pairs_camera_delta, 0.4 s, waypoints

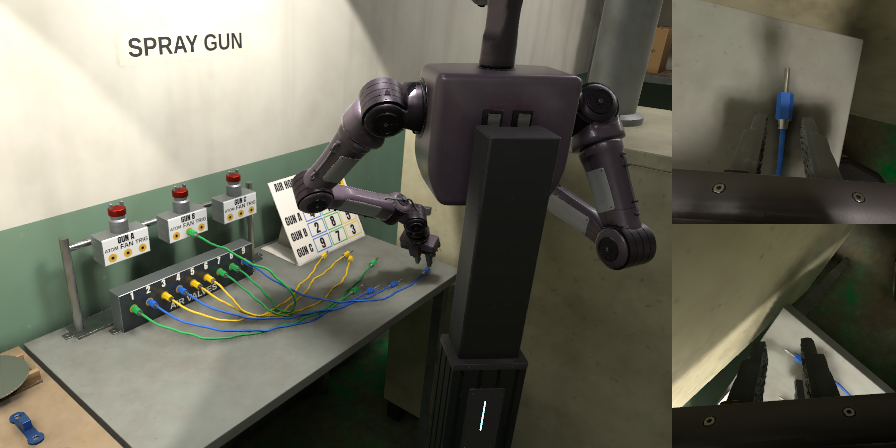R 466 -2 1631, -12 64 76, -7 76 -65, 28. L 274 115 1748, 24 63 74, 85 23 -48, 28. Base. Camera 846, 3 -92 -40

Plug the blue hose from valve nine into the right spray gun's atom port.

R: position x=+0 y=+0 z=+0 rotation rx=+0.0 ry=+0.0 rz=-0.1 | L: position x=+1 y=+4 z=+5 rotation rx=+0.1 ry=+0.0 rz=-0.1 | base forward=+0 left=+0 turn_left=+0.0
